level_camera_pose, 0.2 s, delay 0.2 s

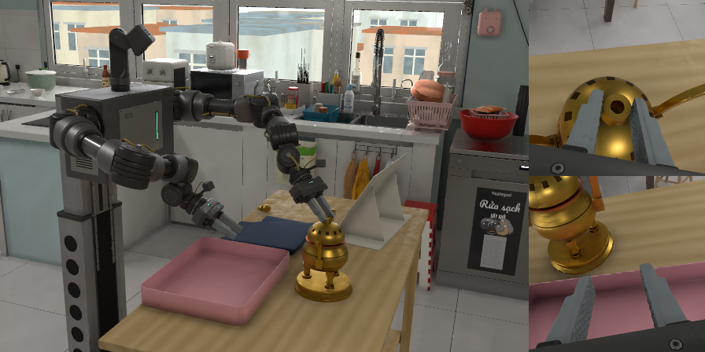R -71 651 1629, 83 49 -25, -28 -2 -96, 44. L 195 609 1661, 54 68 -50, -68 0 -73, 27. Base. Camera 842, 1 28 96, 100 -2 0
R482663657583549475472498404044 L549652665554568450432500427027 B500500500

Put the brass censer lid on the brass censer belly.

R482663657583549474472498404044 L548653665554568450432500427000
